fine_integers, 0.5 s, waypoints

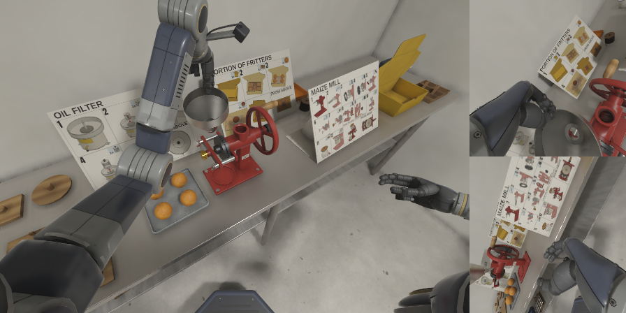R 421 -448 981, 13 99 -8, 84 -16 -53, 42, tips 15 18 124, 24 75 125, 6 76 125, -10 40 66, -21 39 59. L 630 76 1163, -1 1 -100, -100 -3 1, 0, tips 16 -39 125, 24 -49 125, 6 -51 125, -10 -43 56, -22 -42 51. Base. Head 0 50. Camera 111 -2 1477, 64 0 -77, 0 -100 0
42103,-44771,98062,-15597,-7350,-8675,4250,1481,1801,12432,2363,7539,12521,616,7562,12497,-986,4008,6624,-2148,3948,5942,63046,7626,116330,22515,-21865,-280,0,1590,-3851,12467,2438,-4943,12534,642,-5070,12451,-1013,-4328,5572,-2186,-4175,5114,0,0,0,22,8706

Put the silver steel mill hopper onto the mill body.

42026,-44736,98130,-15594,-7350,-8676,4252,1403,1776,12445,2439,7531,12519,613,7567,12494,-998,4009,6563,-2085,3959,5891,65666,-1568,117530,22224,-22157,-198,0,2409,-7822,10177,1792,-3167,11623,453,-3600,11585,-1026,-4359,5547,-2117,-4086,5198,-38,47,3,53,8698
